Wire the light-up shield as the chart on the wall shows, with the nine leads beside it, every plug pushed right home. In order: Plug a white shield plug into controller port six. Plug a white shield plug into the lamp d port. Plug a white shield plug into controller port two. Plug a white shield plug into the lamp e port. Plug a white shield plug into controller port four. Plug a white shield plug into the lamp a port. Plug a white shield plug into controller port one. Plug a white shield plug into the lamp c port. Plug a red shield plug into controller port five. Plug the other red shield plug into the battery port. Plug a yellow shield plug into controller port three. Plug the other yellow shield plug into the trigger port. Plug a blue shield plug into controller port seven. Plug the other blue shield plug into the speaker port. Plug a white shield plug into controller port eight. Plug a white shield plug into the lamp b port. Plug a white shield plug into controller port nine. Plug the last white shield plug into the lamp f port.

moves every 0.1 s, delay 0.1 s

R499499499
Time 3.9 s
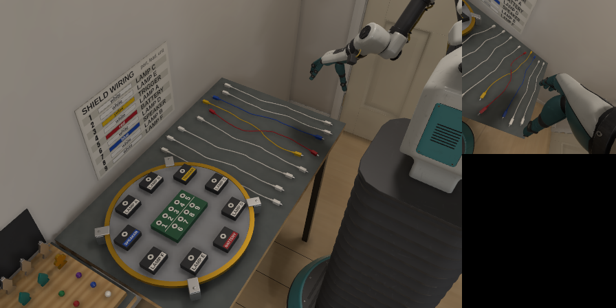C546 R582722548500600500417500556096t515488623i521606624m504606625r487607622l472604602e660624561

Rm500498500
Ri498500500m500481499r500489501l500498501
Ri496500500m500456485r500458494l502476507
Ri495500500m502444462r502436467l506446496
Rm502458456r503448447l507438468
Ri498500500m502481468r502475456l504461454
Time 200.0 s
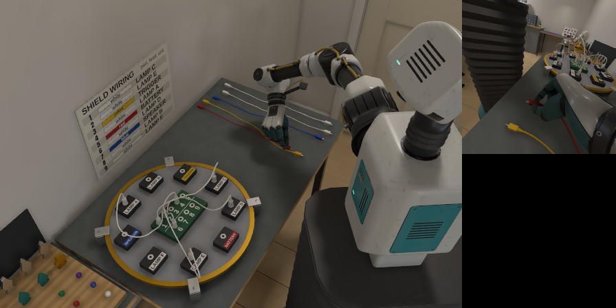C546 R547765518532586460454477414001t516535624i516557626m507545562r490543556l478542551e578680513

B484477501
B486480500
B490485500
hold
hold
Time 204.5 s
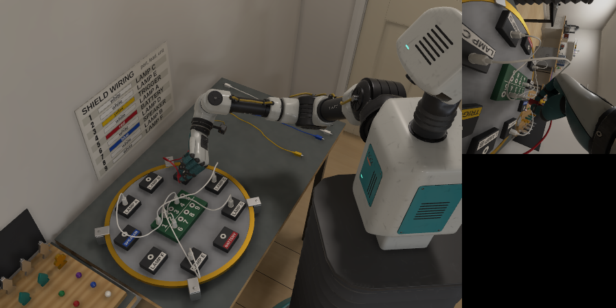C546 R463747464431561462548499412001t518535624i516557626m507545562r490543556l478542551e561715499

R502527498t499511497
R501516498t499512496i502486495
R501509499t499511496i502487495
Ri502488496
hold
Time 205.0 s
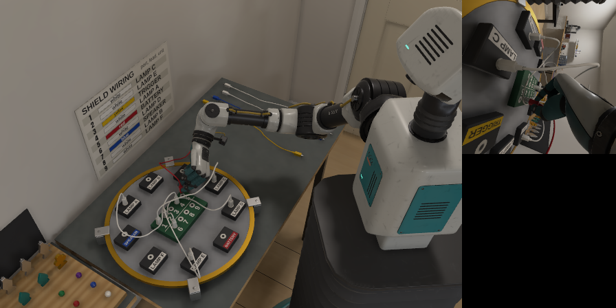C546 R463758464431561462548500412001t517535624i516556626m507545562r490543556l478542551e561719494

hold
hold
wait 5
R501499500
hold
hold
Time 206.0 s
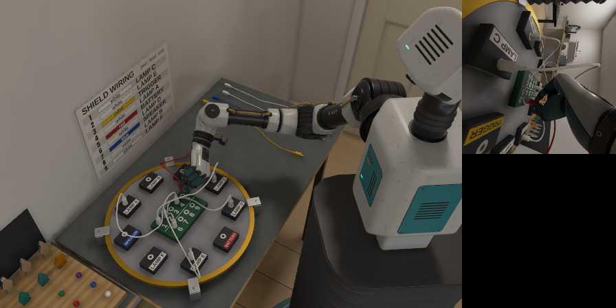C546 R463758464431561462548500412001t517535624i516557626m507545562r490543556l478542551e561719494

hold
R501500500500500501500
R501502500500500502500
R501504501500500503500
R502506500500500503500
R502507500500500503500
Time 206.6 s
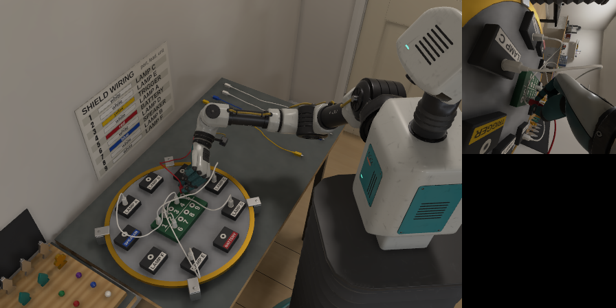C546 R464759465429560462548500412001t517535624i516557626m507545562r490543556l478542551e562720494

R502507500
R500505500
R500504500
R500504500t500512497i502486495
R500505501t501514495i503483493
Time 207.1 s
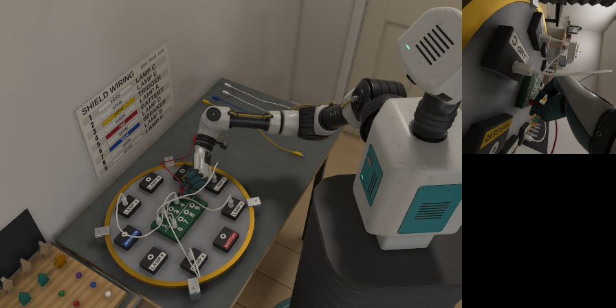C546 R464762465428558462548502412001t516535624i516557626m507545562r490543556l478542551e562720494

R499505501t502517494i504480492
Rt503519493i504478491
R499503500t504521492i503476489
Rt506523490i500473486
Ri503473487
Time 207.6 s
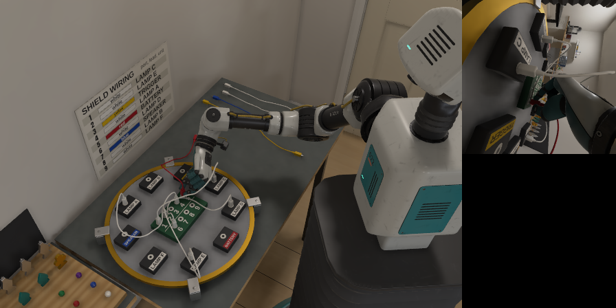C546 R464763465428557461548501412000t513536624i518557626m507545562r490543556l478542551e562721493

Rt507524490
Ri505475488
hold
R499501499
R499503499
R498504500t508525490
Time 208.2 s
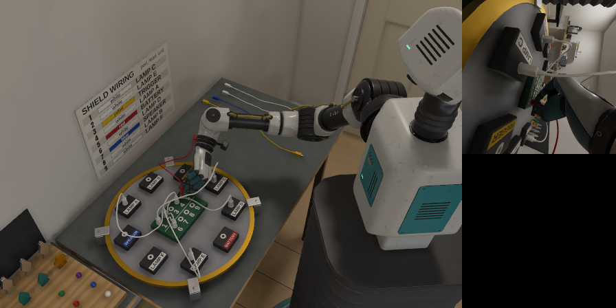C546 R464764466428558461548502412000t513535624i516556626m507545562r490543556l478542551e562721493

R498506500
R497507500
R497508499
R497508499
R499508499
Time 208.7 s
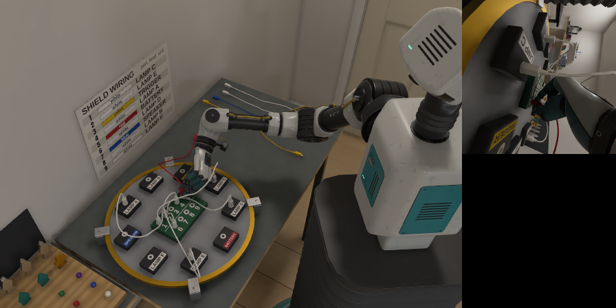C546 R464764465428557461548502412000t514536624i516557626m507545562r490543556l478542551e561721492

R500508499
R501506500
R501505501
R501505503t509524490
R500505503
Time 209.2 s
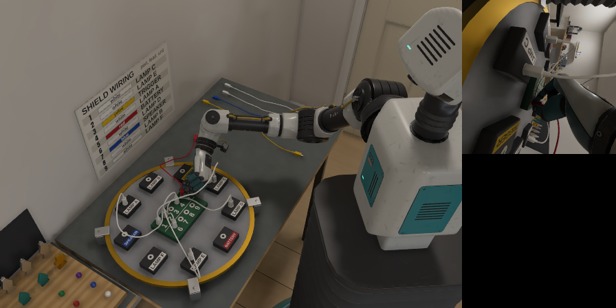C546 R464765465427557461548502412000t514536624i516557626m507545562r490543556l478542551e562721492

R499506504
R498506503
R497506503
R497506501
R497507500
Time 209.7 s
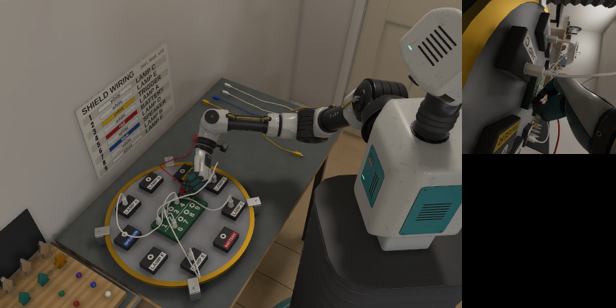C546 R464766466428557461548501412000t515537623i516558626m507545562r490543556l478542551e561721492

R498507500
R499506501
R500506501t503523491i505473488
hold
hold
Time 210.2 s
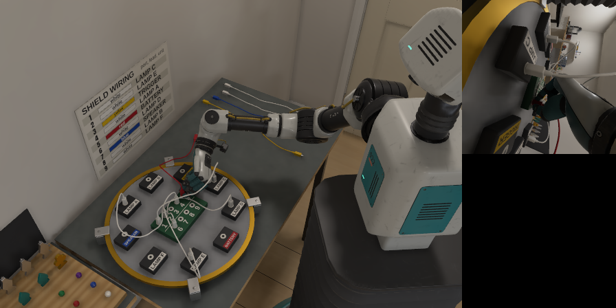C546 R464766465428557461548501412000t514537623i516558626m507545562r490543556l478542551e561721492

hold
R500502500
R500500499t504515494i504480492m500500502r500499502l500499501
R500500499t503502499i501495497m500499507r500498506l501498506
R500500500t502493501i499505499m499499510r500499506l501498505
Rt500492501i498507500m499499509r500498508l500499504
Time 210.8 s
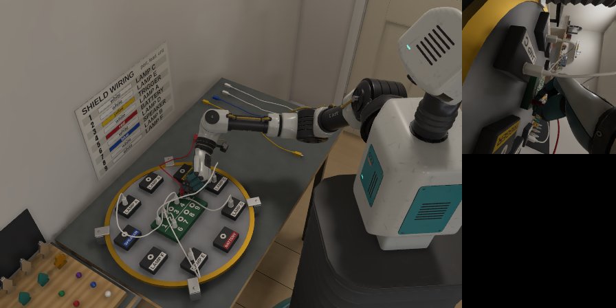C546 R464765465428557461548501412000t515536624i518558626m507544565r490542558l478540552e562721492

Rt501491501i498507500m500499504l500500502
R501498499t500496500i498506500m500500502l500500502
hold
R502496499l500500502
R503495500i500499500m500500501
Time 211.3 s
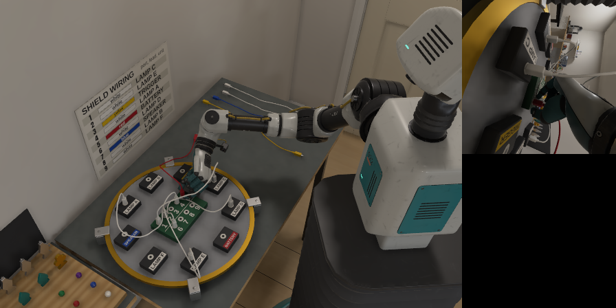C546 R464766466428558462548502412012t515528624i515567625m506543574r490540566l478539558e562721492

R506492503i500498500
R508489505
R510481506
R511473506500500501500
R510464505
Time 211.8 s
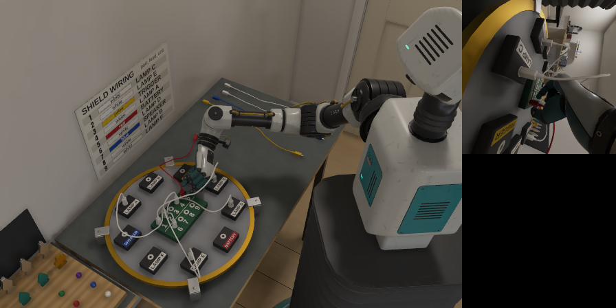C546 R466762468428558462548502412011t515528624i515566625m506543574r490540566l478539559e565719496

R508458504
R505452502
R503448500
R502445499500500500500
R501447499500501499500
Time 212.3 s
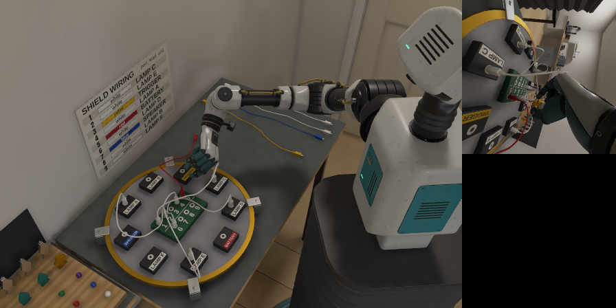C546 R470743470427557462548502412011t515528624i515565625m506543574r490540566l478539559e570706509

R498453502500503498500
R495461505500506497500
R491472509501511496500
R487481513501515495500
R485491517501518494500
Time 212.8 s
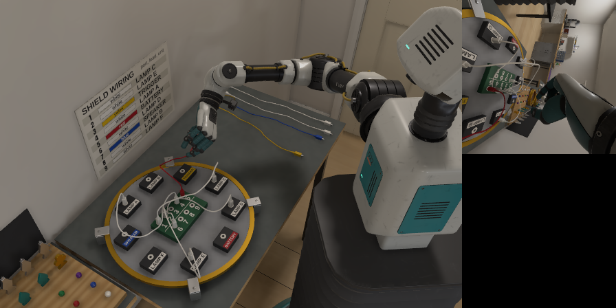C546 R468723472427561468541501409011t515528624i515565625m506543574r490540566l478539559e570691518

R484496520501519494500
R485501521501520494500
R486503521501521494500
R488506520501521495500
R489508520501521495500
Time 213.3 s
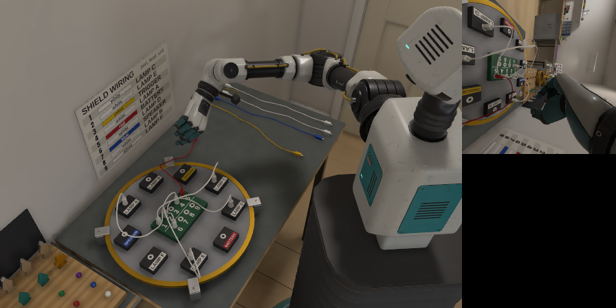C546 R461722482428568491512500401011t515528624i515565625m506543574r490540566l478539559e570689519

R491510520501521495500
R493511520501522495500t500499500i500501500
R495513520501522496500
R496513519501522497500
R497514519501522498500
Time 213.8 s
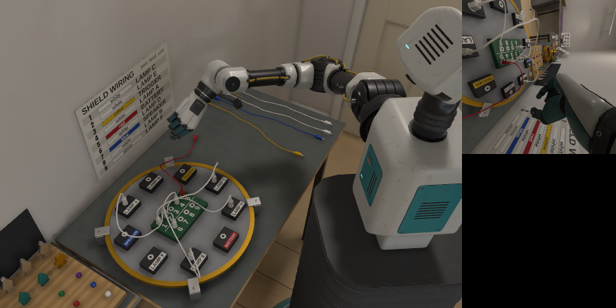C546 R458728493435574516478501403012t515528624i515566625m506543574r490540566l478539559e571694517

R498513519501521498500
R500514519500521498500
R501513520500522498500
R501512520500522499500
R501511521501522500500t500499500
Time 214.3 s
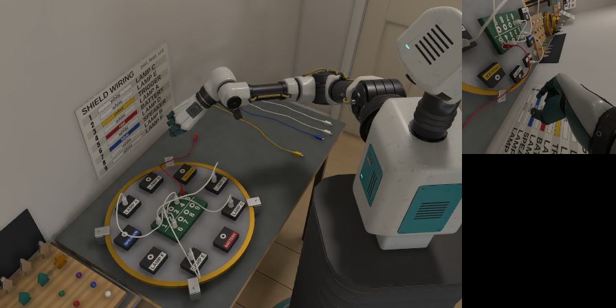C546 R457735504447577536446502416013t515527624i515566625m506543574r490540566l478539559e573702512

R502511522501522500500
R502510522500522500500
R502509522500523500500
R502509522500522500500
R503509522500522500500
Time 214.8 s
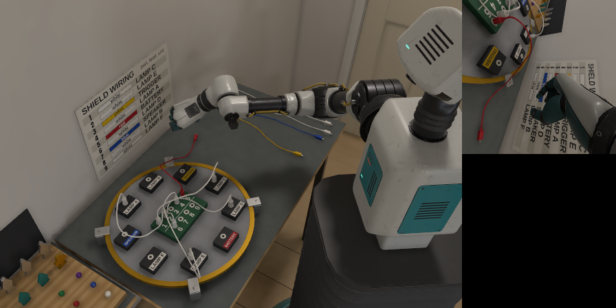C546 R459740515463577552420502440013t515526624i515566625m506543574r490540566l478539559e573711506

R504510523500522500500
R504509522500522500500
R505510522500522500500
R506510521500522500500
R506510521501522501500
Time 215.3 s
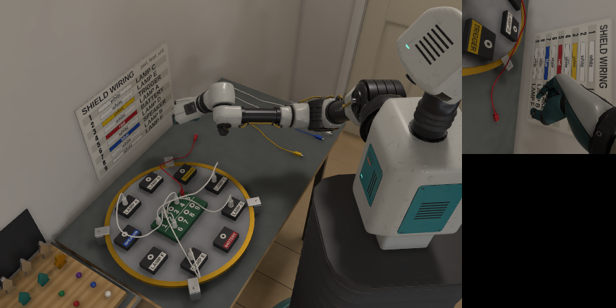C546 R461745526484578561404502472013t515526624i515566625m506543574r490540566l478539559e570718499

R507510519501521501500
R507511518501521501500
R507516515501519501500
R506520512502516501500
R505526507502511501500
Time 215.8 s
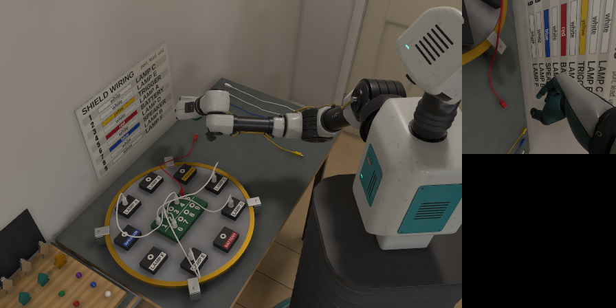C546 R465751536504578563400501505013t515526624i515566625m506543574r490540566l478539559e565722492

R503527504501507501500
R502526501501504500500
R501521500
R501514499
R501508499
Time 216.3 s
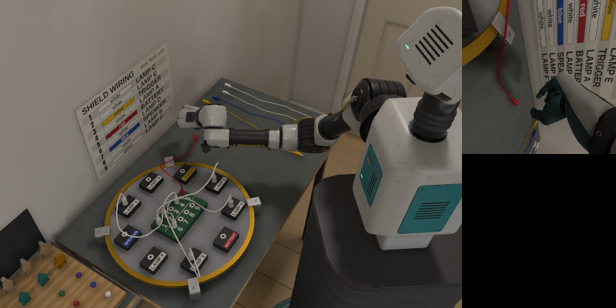C546 R466764538511577563401500517013t515526624i515566625m506543574r490540566l478539559e562726485

hold
hold
hold
R500498499
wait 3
R501502500
R501506501500499500500
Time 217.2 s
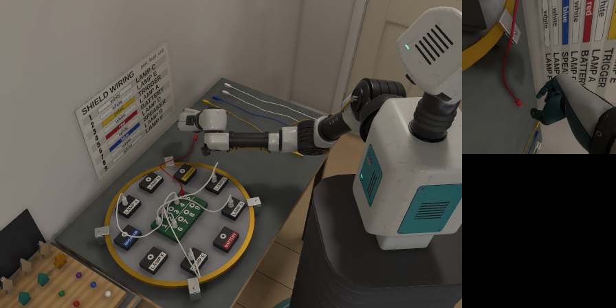C546 R466766538511577563401500517013t515526624i515566625m506543574r490540566l478539559e562726485

R501514503
R501520505500498500500
R501524506
R501524505
R501520503
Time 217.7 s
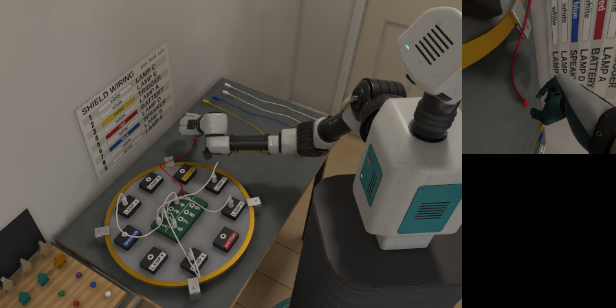C546 R467774540510577564401500515013t515526624i515566625m506543574r490540566l478539559e561727483

R501515501500499500500
R501509499
R501505499
hold
Ri500501500
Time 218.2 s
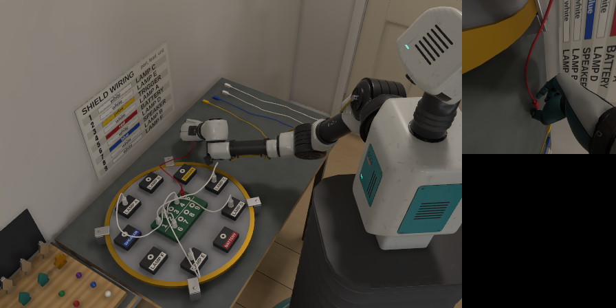C546 R467781541509577564401500514013t515526624i515566625m506543574r490540566l478539559e559727481

hold
hold
Rt500505500i500496500
hold
hold
Rt501504500i501495500
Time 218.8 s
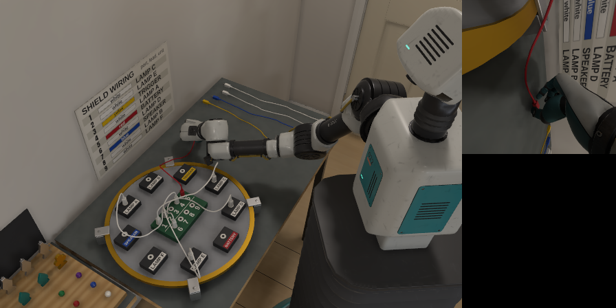C546 R466781541509577564401500514009t514530624i515565626m506543574r490540566l478539559e559727481

Rt501504500i501494500
hold
Rt500504500i501493499
Rt500504500i501493499
Rt500504500i501493499
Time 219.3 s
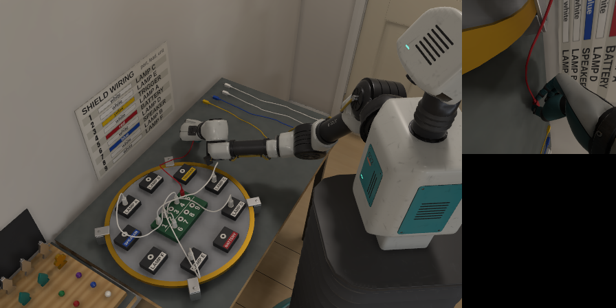C546 R466781541509577564401500514002t515535624i515560626m506543574r490540566l478539559e559727481

Rt500504499i501493498
Rt502513495i503485494m500500497r500500498l501500498
Rt503522490i505476489r500500497
Rt503524489i505475488m500500497l501501497
Rt503524490m500500497r500500497
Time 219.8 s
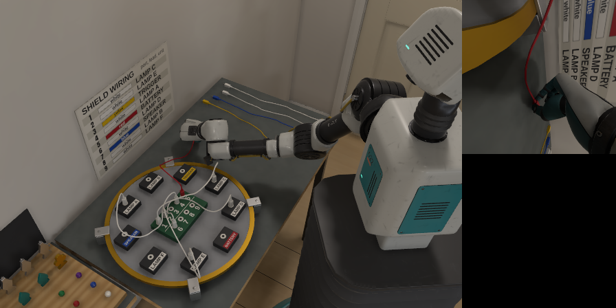C546 R466781541509577564401500514000t515537624i516558625m506543572r490540564l479539557e559727481

Rm500500497r500500497l500500498
Rm500500497l500500498
Ri505476489m500500497r500500497l500500498
hold
R502498498m500500497r500501497l500501498
R501494497
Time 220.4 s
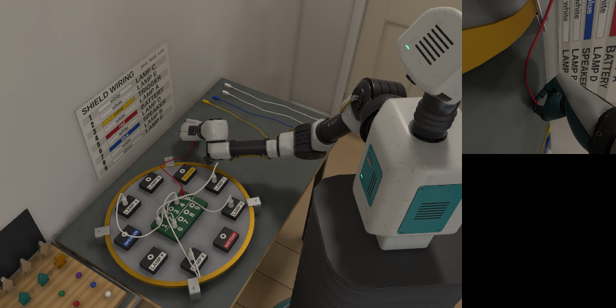C546 R466781541509577564401500514000t515537624i516558625m507544567r490540559l479540554e559727481

R501488495m500500497l500501498
R499479494t502517494i503482493m500500497r499501498l500501498
R499470493t501510497i502489497
R499461493500501501500m500501498
R500452494i502489496r500502499
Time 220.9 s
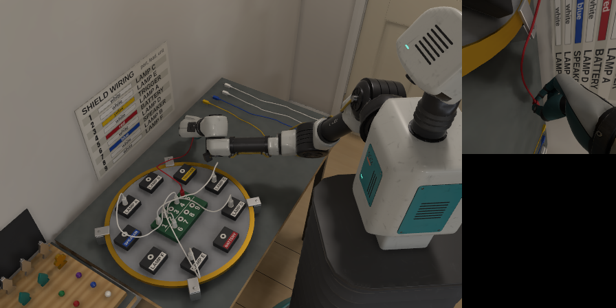C546 R466773539509577564401500514000t515536624i516558626m507544563r490541556l478542551e561727483

R500447493498501501500
R499443489495500501500t502513496i502488496
R498442484493500501500t502516495i502485495
R499450481492500501500t503518493i503483493
R499461480491500501500t503520492i504480491
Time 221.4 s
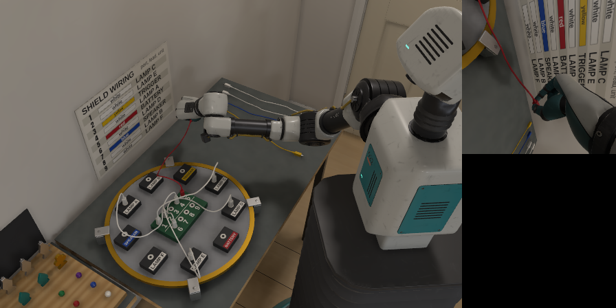C546 R465749534508581559401499515000t515537624i516558626m507545562r490543555l478542551e564723491

R500469481491500501500t503522491i504477490
R499470481491500501500t502514495i500484494
R500470480491499501500t504509497i495489495
R500470479491498501500t507509497
R501470478491498501500i500489496
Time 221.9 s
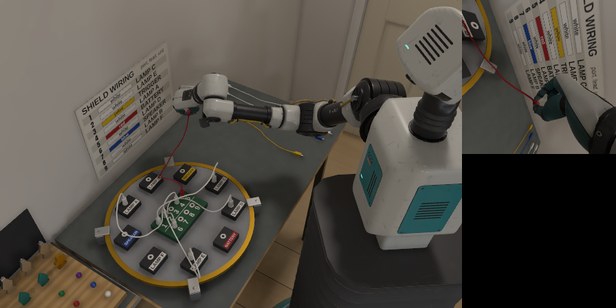C546 R465735525506588547401499514000t514536624i517558626m507545562r490543555l478542551e562718496

R501470478491498500500t504513496i501488496
R502470478491498500500t502512496i501490497
R502470479491497500500t501512496
R502470479492497501500i502489496
R502470479491498501500t500512496i502487495
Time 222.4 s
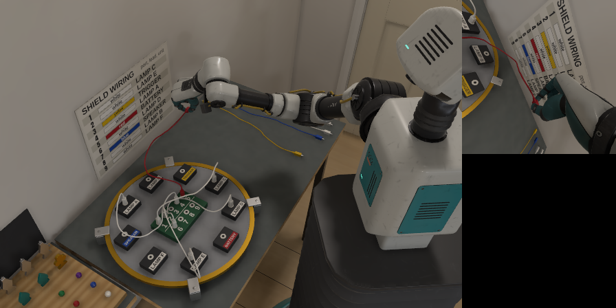C546 R466723515503594534401500510000t517536624i516558626m507545562r490543555l478542551e560713501

R503470478491498501500t500511497i502488496
R503471478491498501500
R503471479492497501500
R504471478491498501500
R505472478491498501500
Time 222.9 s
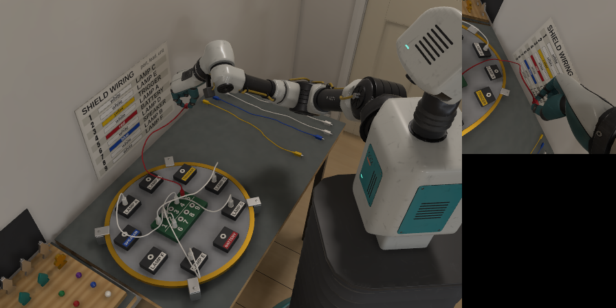C546 R467710505500598521400499507000t517536624i516558626m507545562r490543555l478542551e557706505

R505473476491498500500
R505474476491498500500
R505475475491498501500
R506477475491498501500
R507479473490497501500
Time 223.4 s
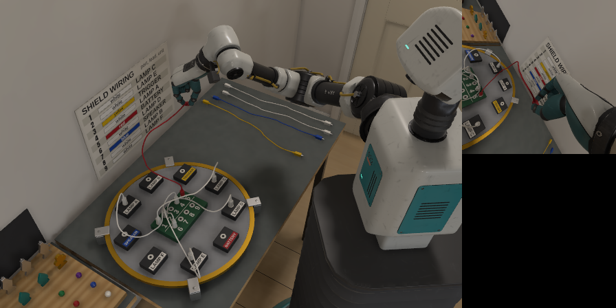C546 R469699494499600507400498504000t517536624i516558626m507545562r490543555l478542551e555700509

R507480472490497500500
R507481471490498500500
R507485470490498500500t500511496
R507488469490497500500t499511496
R508491469490497500500
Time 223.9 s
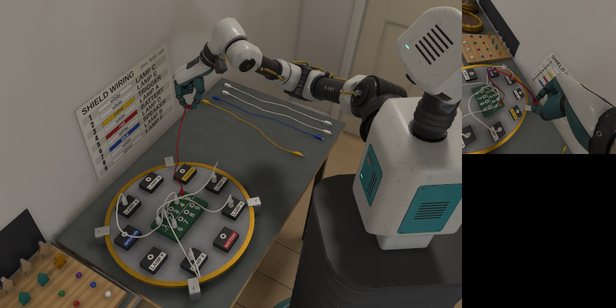C546 R472691481498600491400498500000t517536624i516558626m507545562r490543555l478542551e554695511

R508492467489497500500
R511496457486496499500
R514502446482494498500
R515511441480493498500
R516520441478492497500t502513496i502486495
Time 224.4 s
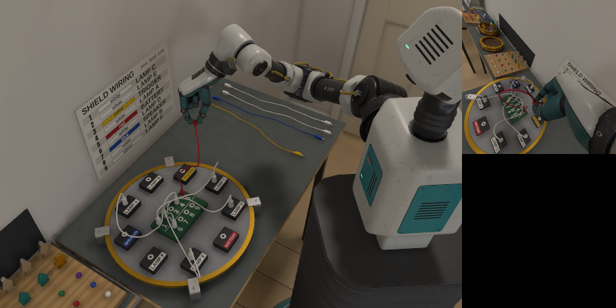C546 R477690461500595470400498494000t515536624i516558626m507545562r490543555l478542551e554696510

R517529446478493497500t503516494i503483493
R518536450478494496500t503518493i503481492
R520543456478495496500t503521492i504479491
R521548462479496497500t503523490i504477490
R522552471481498498500t504524490i505476489
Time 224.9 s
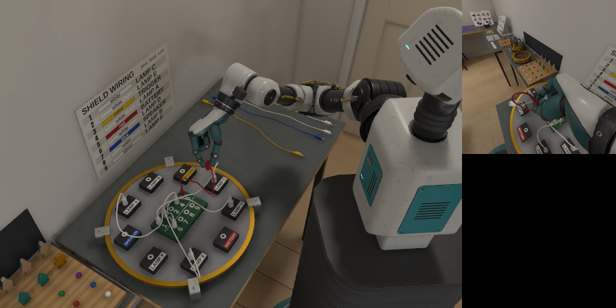C546 R486705437510579440401500484000t515537624i516558625m507545562r490543555l478542551e564708506

R520554478484500498500
R516556487489502498500t503517494i502482493
R510557492493502499500t502510497i502489497
R505558496
R502557498t502513496i501486495
